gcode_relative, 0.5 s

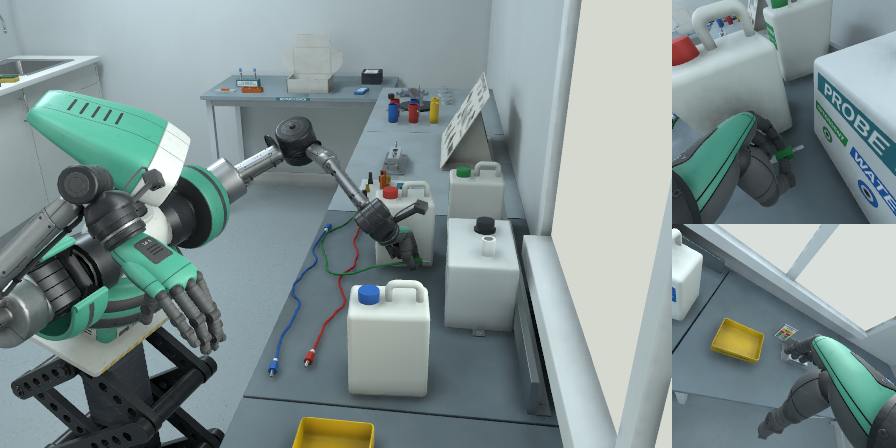R 478 -325 1130, 0 0 -100, 100 -1 0, 96, tips 15 -12 123, 21 106 124, 4 106 125, -13 107 122, -28 104 102. L 590 383 890, 40 10 -91, 25 -97 0, 2, tips 18 -34 105, 18 -58 107, 6 -45 62, -10 -43 56, -22 -41 51. Base. Camera 973 -883 1600, -39 82 -41, 91 41 -2

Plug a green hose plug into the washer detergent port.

T2 G91 G1 X24.4 Y9.9 Z2.3 A-1.3 B5.2 C0.6 S0.0
